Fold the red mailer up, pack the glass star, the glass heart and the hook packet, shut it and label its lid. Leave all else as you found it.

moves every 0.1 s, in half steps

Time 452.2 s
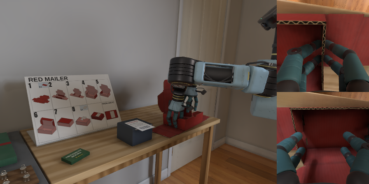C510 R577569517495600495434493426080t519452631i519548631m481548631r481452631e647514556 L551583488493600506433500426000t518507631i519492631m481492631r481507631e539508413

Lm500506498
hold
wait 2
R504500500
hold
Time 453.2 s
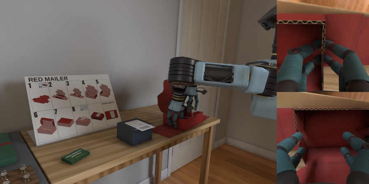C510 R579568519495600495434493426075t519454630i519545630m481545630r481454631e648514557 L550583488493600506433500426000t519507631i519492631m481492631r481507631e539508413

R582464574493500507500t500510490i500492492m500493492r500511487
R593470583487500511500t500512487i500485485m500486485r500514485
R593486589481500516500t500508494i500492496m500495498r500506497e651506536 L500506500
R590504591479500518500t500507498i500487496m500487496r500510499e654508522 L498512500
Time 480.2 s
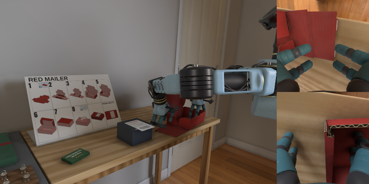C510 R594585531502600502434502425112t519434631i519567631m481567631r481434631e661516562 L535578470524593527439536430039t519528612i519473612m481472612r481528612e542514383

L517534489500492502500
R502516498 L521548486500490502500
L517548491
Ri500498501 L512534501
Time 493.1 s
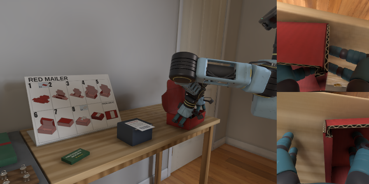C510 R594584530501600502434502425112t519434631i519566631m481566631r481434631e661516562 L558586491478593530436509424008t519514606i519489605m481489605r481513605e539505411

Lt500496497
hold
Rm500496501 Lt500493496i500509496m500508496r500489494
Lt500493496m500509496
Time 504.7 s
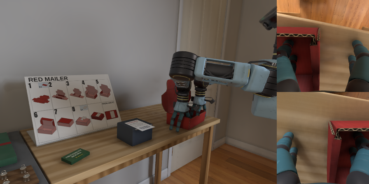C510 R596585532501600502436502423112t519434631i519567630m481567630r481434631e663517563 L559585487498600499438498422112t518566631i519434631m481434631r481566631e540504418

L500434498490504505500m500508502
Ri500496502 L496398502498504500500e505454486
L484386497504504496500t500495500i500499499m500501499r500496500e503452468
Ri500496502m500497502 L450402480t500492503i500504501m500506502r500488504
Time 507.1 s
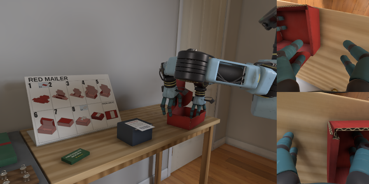C510 R596585532501600502437502423112t519434631i519566631m481566631r481434631e663517563 L546561484518594528439533428079t519548631i519453631m481452631r481548631e540503392

L523502560510502521500m500494499e496484546
L515502567510500523500e496484552
L507502568512500523500e498486552
L497502564510500521500e500488550
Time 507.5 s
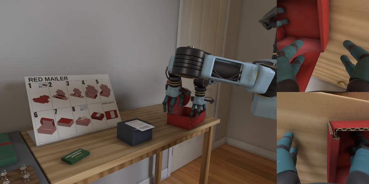C510 R596585532501600502437502423112t519434631i519566631m481567631r481434631e663517563 L548561494506594533435528429079t519548631i519452631m481451631r481548631e540500400

L489500557509500517500e502488544
Rm500496502 L482500548e501496538
Ri500495502 L481500536m500498500
L486500521
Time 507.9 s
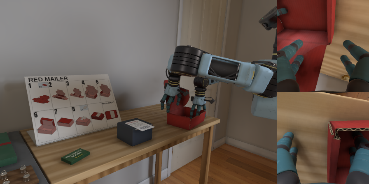C510 R596585532501600502436502423112t519434631i519567631m481567631r481434631e663517563 L546561501500594535433526430079t519548631i519452631m481449630r481548631e540499407

Rm500495502 L498500504498498502500m500500501
L524496476490496501500
Ri500494503 L550492450480496502500m500501500
L569488430472496500500m500501500
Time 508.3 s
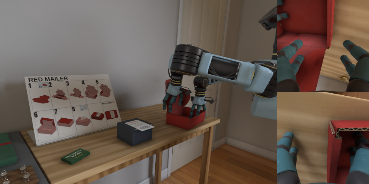C510 R596585532501600502436502423112t519434631i519567631m481567631r481434631e663517563 L550560498499595530434522428079t519548631i519452631m481450631r481548631e540498407

Ri500493503m500494503 L568488428472496502500m500502500e507470493
L548492448478496502500
Ri500492503 Lm500502500
hold
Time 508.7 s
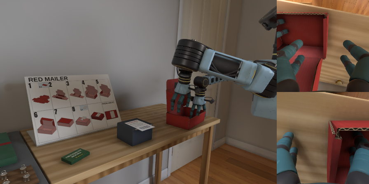C510 R596585532501600502436502423112t519434631i519567631m481567631r481434631e663517563 L557559490497598520435513425079t519548631i519452631m481451631r481548631e541494406

Rm500493502 L502500498498500498500
Ri500492503
Rm500493502
Ri500491503
hold
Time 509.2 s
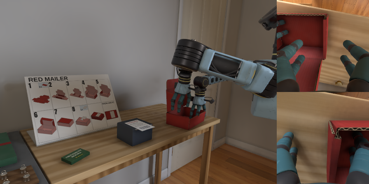C510 R596585532501600502436502423112t519434631i519567631m481566631r481434631e663517563 L558559490498598519435513425079t519548631i519452631m481452631r481548631e541494406

Lt500502500i500498500m500499500r500502500
Rm500493503 Lt500507501i500493501m500494501r500507501
Lt500513501i500487501m500487501r500513501
Lt500514501i500484500m500484500r500516500
Ri500491503 Lt500511499i500487499
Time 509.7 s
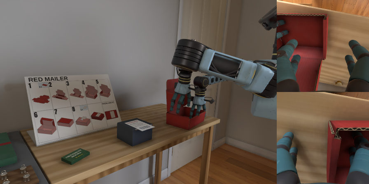C510 R596585532501600502436502423112t519434631i519567631m481566631r481434631e663517563 L558559490498598519435513425107t518562632i519439632m481439632r481561632e541494406

Lt500506499m500493499r500507499
hold
Li500499500
Ri500499500m500499500
hold
Rm500499500
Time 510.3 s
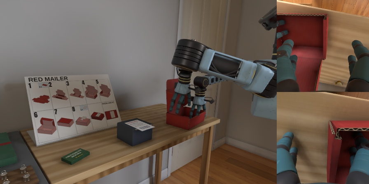C510 R596585532501600502436502423112t519434631i519568630m481568630r481434631e663517563 L558559490498598519435513425112t518566631i519434631m481434631r481566631e541494406

Ri500498501
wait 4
Ri500496502m500496502
R502514498 L500502498
R502484496i500495503m500495503 L495498468
R503442492i500494503 L490494427
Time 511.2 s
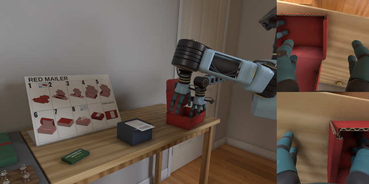C510 R596585532502600502436503423112t519434631i519569630m481568630r481434631e663517563 L558559489498598519435513425112t518566631i519434631m481434631r481566631e541494405

R510402495m500495503 L479490387498500500500
R518374505i500498501m500498501e512442503 L473486366492500499500
R537384531i500501499m500501499 L467484360488498499500
R555410562t500502500i500500499m500499499r500502500 L463486361482498497500
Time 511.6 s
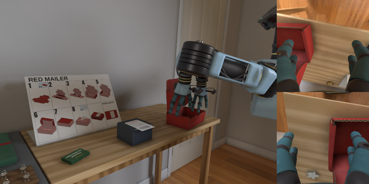C510 R598568533504600505436506423112t519434631i519564632m481564632r481434631e665510564 L553557470498598517436512425112t518566631i519434631m481434631r481566631e543497385

R562438591t500504501i500496501m500496501r500505502 L461488363480498498500
R557456608t500501500i500500499m500500499r500501500 L461488361478498496500
R517470609500492498500t500504499i500496499m500497499r500504499 L461486361478498498500
R468480599500482498500t500506499i500495499m500496499r500505499 L461486361480498498500
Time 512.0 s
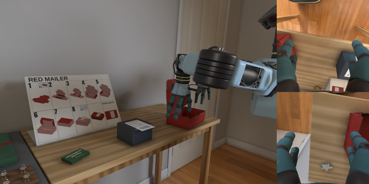C510 R606559549504600505437506423110t519437632i519562631m481563632r481437632e678507565 L547555447500600508437506423112t518566631i519434631m481434631r481566631e550504367

R421490585500472498500t500511499i500490499m500490499r500510499 L469490390484498497500
R391498573500466498500t500504501i500494501m500494501r500506501e405496486 L481496433
R381500566500464500500t500501500i500499500m500499500r500501500e390494477
R377502564498464502500t500508500i500493500m500494500r500506500e379492466 L499500492
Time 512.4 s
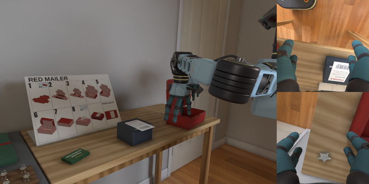C510 R592558561506600504451506413095t519444632i519555631m481555632r481445632e665507563 L543553433501600502437502422112t518566631i519434631m481434631r481566631e557509358

R377500562498464502500t500511499i500489499m500490499r500510499 L502498498496500500500
R378502560500464502500t500511500i500489500
R390522555500466502500t500505500i500490500m500490500r500510500
R408554548500468502500t500505500i500495500m500495500r500505500
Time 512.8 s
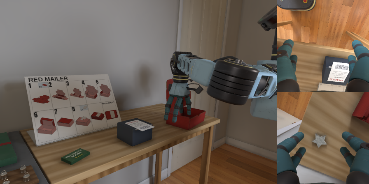C510 R571559571505600502469504405073t519455631i519545631m481546631r481454631e644507554 L543553433501600500437500422112t518566631i519434631m481434631r481566631e556510359

R439590535502476504500t500502500i500498500m500498500r500502500
R470614521t500509500i500488500m500488500r500512500
R491598511504494504500t500502500i500498500m500498500r500502500
R500562506i500500499r500501500
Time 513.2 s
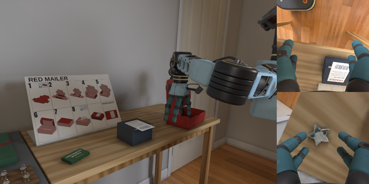C510 R564573576505600502479503402062t519461631i519539631m481540631r481460631e632516545 L542553433501600500437500422112t518566631i519434631m481434631r481566631e556510359

Rt500497500i500504500
hold
R504500500
hold
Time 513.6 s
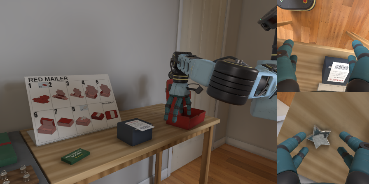C510 R563578576504600503479504402066t519459631i519541631m481541631r481459631e632517545 L543553433501600500437500422112t518566631i519434631m481434631r481566631e556510359

hold
hold
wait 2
R506498498 L504498500
hold
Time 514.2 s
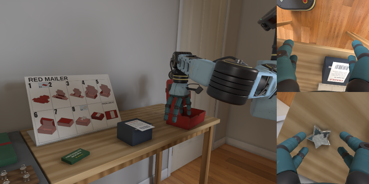C510 R564578576504600504479504402066t519459631i519541631m481541631r481459631e633517545 L543553433501600500437500422112t518566631i519434631m481434631r481566631e556510359

R506498498
hold
hold
R504500498
R506504500494500504500
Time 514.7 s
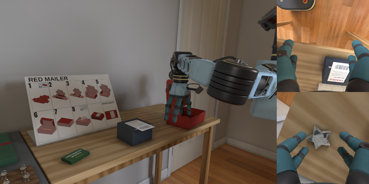C510 R564578576504600504479504402066t519459631i519541631m481541631r481459631e633517546 L543553433501600500437500422112t518566631i519434631m481434631r481566631e556510359

R508512501493500509500
R508524501493500509500
R506532502
R504528500
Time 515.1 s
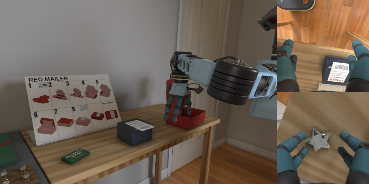C510 R564582576500600500479500402066t519459631i519541631m481541631r481459631e636519548 L543553433501600500437500422112t518566631i519434631m481434631r481566631e556510359

R502520500 L502498500
hold
R504504500
hold
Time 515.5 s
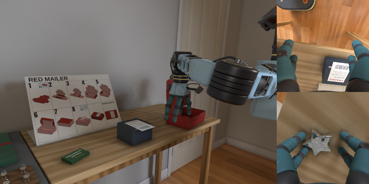C510 R564584576500600500479500402066t519459631i519541631m481541631r481459631e635520548 L543553433501600500437500422112t518566631i519434631m481434631r481566631e556510359

Rt500505500i500495500m500495500r500505500
hold
Rt500505500
Rt500505500i500495500m500495500r500505500
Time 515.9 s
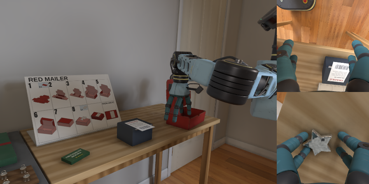C510 R564584576500600500479500402057t519464631i519537631m481537631r481463631e635520548 L543553433501600500437500422112t518566631i519434631m481434631r481566631e556510359

Rt500505500i500495500m500495500r500505500
Rt500505500i500495500m500495500r500505500
Rt500505500i500495500m500495500r500505500
Rt500505500i500495500m500495500r500505500
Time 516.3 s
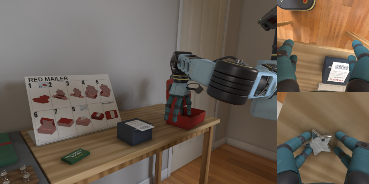C510 R564584576500600500479500402046t519470631i519532631m481532631r481469631e635520548 L543553433501600500437500422112t518566631i519434631m481434631r481566631e556510359

Rt500505500i500495500m500495500r500505500
Rt500505500i500495500m500495500r500505500
Rt500505500i500498500m500495500r500505500
Rt500500499i500499500m500494500r500502500
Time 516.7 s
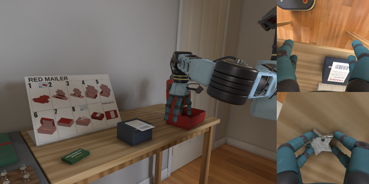C510 R564584576500600500479500402040t519474632i519530632m481528631r481472632e635520548 L543553433501600500437500422112t518566631i519434631m481434631r481566631e556510359

Rt500504499i500493499m500494499r500506499
Rt500508497i500485496m500487496r500513496
Rt500513496i500480494m500483494r500519494
Rt500510498i500484496m500487496r500515496
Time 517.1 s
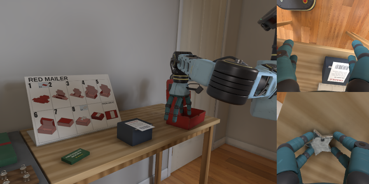C510 R564584576500600500479500402037t519475630i519528631m481525631r481473631e635520548 L543553433501600500437500422112t518566631i519434631m481434631r481566631e556510359

Rt500509498
R504476500
R504434500e500464502
R504394500500502500500e502444506 Le500494502
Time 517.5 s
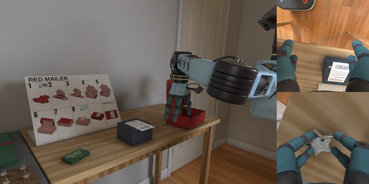C510 R564579576500600500479500402038t519475631i519528631m481526631r481473631e636519548 L543553433501600500437500422112t518566631i519434631m481434631r481566631e556509359

R504370498500506500500
R521378490500512500500i500483496m500486496r500515496
R548396476498518500500t500511498i500481495m500484496r500517495
R581428461498522498500t500512497i500479494m500482495r500520494
